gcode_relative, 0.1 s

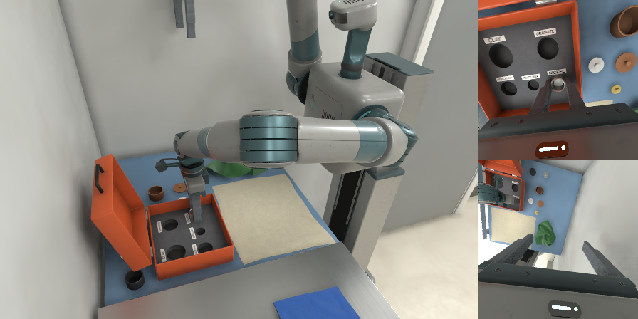R 503 -278 514, 0 0 -100, 9 -100 0, 128. L 568 62 38, 0 0 -100, 1 -100 0, 34. Base. Camera 673 789 749, -26 -78 -57, -95 31 2

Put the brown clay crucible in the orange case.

T2 G91 G1 X0.0 Y0.0 Z0.0 A0.0 B0.0 C0.0 S29.7
